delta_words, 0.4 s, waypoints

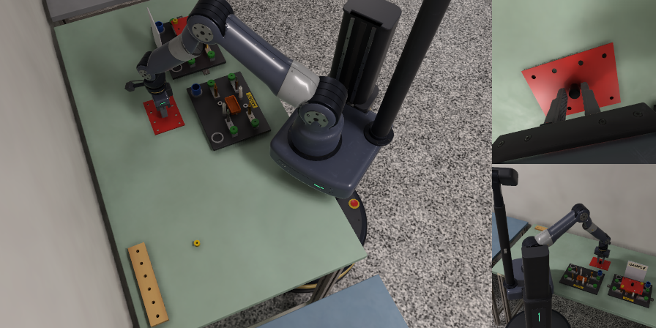R -295 1290 953, 0 100 -1, -38 0 93, 26. Base. Camera 2134, 0 87 50, 100 1 0

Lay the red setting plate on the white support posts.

R down 7 tipaway 1 tipleft 1 close 1 B500500501
